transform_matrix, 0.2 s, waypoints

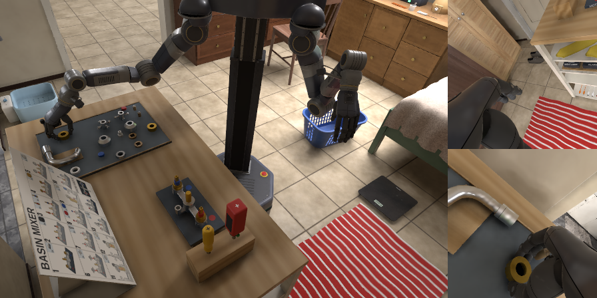R 396 -703 862, 0 0 -100, 70 -72 0, 32, tips 15 22 124, 24 70 125, 7 70 125, -10 41 61, -21 40 55. L 346 350 1017, 0 0 -100, -100 0 0, 96, tips 15 12 123, 21 -106 124, 4 -106 125, -13 -107 122, -28 -104 102. Base. Camera 1220 34 1693, -72 -7 -70, -13 99 4
right matrix: 0.718 0.696 0.002 0.396 0.696 -0.718 0.004 -0.703 0.004 -0.001 -1.000 0.862; gripper: 0.032; thumb: 0.015 0.022 0.124; index: 0.024 0.070 0.125; middle: 0.007 0.070 0.125; ring: -0.010 0.041 0.061; little: -0.021 0.040 0.055
left matrix: 0.001 -1.000 0.004 0.346 -1.000 -0.001 0.000 0.350 0.000 -0.004 -1.000 1.017; gripper: 0.096; thumb: 0.015 0.012 0.123; index: 0.021 -0.106 0.124; middle: 0.004 -0.106 0.125; ring: -0.013 -0.107 0.122; little: -0.028 -0.104 0.102
base: 0.000 0.000 0.000

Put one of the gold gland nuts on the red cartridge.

right matrix: 0.718 0.696 0.002 0.396 0.696 -0.718 0.004 -0.703 0.004 -0.001 -1.000 0.863; gripper: 0.018; thumb: 0.017 0.043 0.119; index: 0.022 0.058 0.122; middle: 0.006 0.058 0.121; ring: -0.010 0.041 0.058; little: -0.021 0.040 0.053
